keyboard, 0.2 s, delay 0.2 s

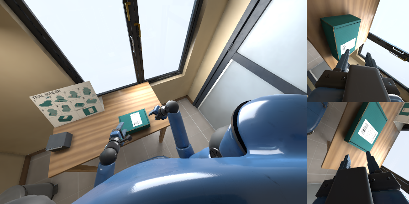R 1 675 346, -46 86 20, -79 -50 35, 50. L -206 670 255, 4 52 85, -21 -83 52, 50. Base. Camera 862, 0 82 57, 100 0 0

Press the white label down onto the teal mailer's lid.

esc
